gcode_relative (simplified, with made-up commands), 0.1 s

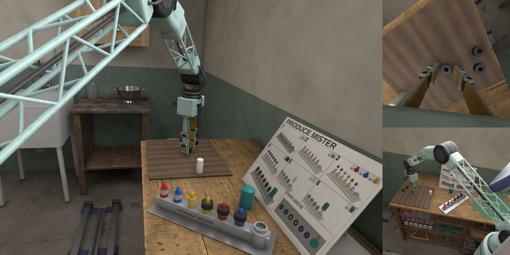R 932 378 900, 0 0 -100, 96 27 0, 50. Base. Camera 114 -346 1374, 71 62 -33, 67 -74 6

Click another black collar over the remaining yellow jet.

G91 G1 X0.0 Y0.0 Z-0.3 A0.0 B0.0 C0.0 S26.5
